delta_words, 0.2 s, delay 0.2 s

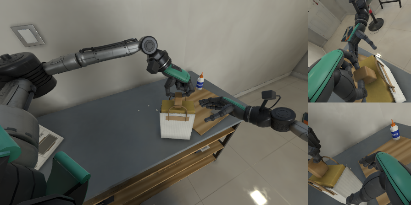R 187 367 348, -91 41 7, 8 0 100, 89, tips 15 -4 125, 21 101 126, 4 100 125, -12 101 122, -28 100 104. L 75 298 363, 0 100 0, -100 0 3, 13, tips 16 -26 107, 19 -64 108, 6 -45 63, -10 -43 56, -22 -42 51. Base. Head 30 34. Camera 529, -5 66 75, 100 8 0

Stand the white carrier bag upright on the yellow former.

R left 47 down 29 near 1 cw 3 open 2t500497500i500502499m500501500r500500499l501500500 L left 1 down 6 tipaway 0 close 13t502491496i502515493m500500500r500500500l500500500
